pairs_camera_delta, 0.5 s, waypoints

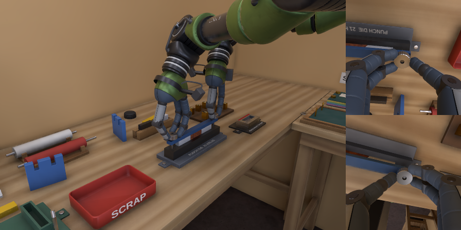R 120 -7 791, 0 93 38, 37 -35 86, 17, tips 0 -18 144, 12 16 146, -12 17 146. L -3 43 664, 0 92 38, -66 29 -69, 16, tips 0 17 145, 12 -17 146, -12 -16 146. Base. Camera 368, 0 -93 -37

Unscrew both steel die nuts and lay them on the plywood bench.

R: position x=+2 y=+0 z=+1 rotation rx=+0.0 ry=-64.6 rz=-26.2 grip=-16 thumb thumb_x=+0 thumb_y=+10 thumb_z=-3 index index_x=+0 index_y=-5 index_z=-1 middle middle_x=+0 middle_y=-8 middle_z=-3 | L: position x=+3 y=-1 z=-1 rotation rx=-0.3 ry=-69.6 rz=-28.5 grip=-15 thumb thumb_x=+0 thumb_y=-11 thumb_z=-4 index index_x=+0 index_y=+8 index_z=-3 middle middle_x=+0 middle_y=+8 middle_z=-3 | base forward=+0 left=+0 turn_left=+0.0
